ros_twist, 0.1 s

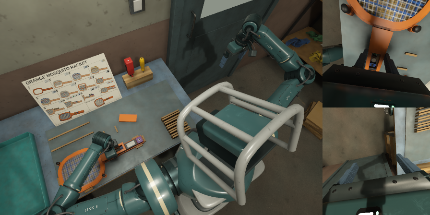R 382 -398 325, 0 0 -100, 0 100 0, 110. L 322 321 60, 0 0 -100, 100 0 0, 45. Base. Camera 28 225 989, 38 -25 -89, -48 -88 3

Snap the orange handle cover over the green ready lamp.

right_twist: {linear: {x: 0.000, y: 0.000, z: 0.000}, angular: {x: 0.00, y: 0.00, z: 0.00}}
right_gripper: {position: 0.110}
left_twist: {linear: {x: -0.011, y: -0.002, z: -0.022}, angular: {x: 0.00, y: 0.00, z: 0.00}}
left_gripper: {position: 0.035}
cmd_vel: {linear: {x: 0.000, y: 0.000}, angular: {z: 0.00}}
